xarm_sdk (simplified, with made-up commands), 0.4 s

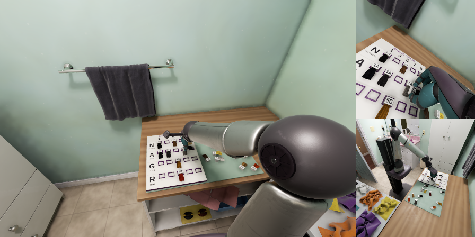R 511 76 85, -2 0 -100, 100 -2 -2, 9, tips 15 29 124, 15 62 126, 6 45 62, -10 43 56, -22 42 51. Base. Camera 28 147 639, 79 -6 -61, -7 -100 0
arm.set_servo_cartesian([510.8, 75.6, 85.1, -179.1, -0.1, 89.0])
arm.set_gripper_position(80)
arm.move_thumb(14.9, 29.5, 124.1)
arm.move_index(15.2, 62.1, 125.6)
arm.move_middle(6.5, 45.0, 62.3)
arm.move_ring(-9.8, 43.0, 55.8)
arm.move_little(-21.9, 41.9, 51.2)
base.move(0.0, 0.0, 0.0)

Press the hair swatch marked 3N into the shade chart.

arm.set_servo_cartesian([555.6, 120.6, 86.1, -180.0, 0.1, 49.6])
arm.set_gripper_position(0)
arm.move_thumb(17.0, 44.5, 119.7)
arm.move_index(17.9, 45.3, 119.7)
arm.move_middle(6.5, 45.1, 62.4)
arm.move_ring(-10.0, 42.4, 56.0)
arm.move_little(-21.5, 42.0, 51.3)
base.move(0.0, 0.1, 0.0)
